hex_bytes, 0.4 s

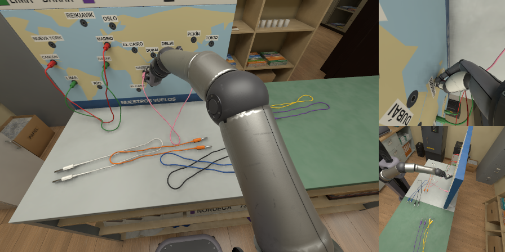R -173 308 565, -69 6 72, 0 100 -8, 0, tips 12 35 104, 14 44 105, 5 37 59, -8 34 53. Base. Head -6 49. Camera 490, 0 75 66, 100 0 0

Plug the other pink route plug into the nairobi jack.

82A7F87D5800800800BD67F87178007E49287E68047FB8078027FE7F97FE804804800800
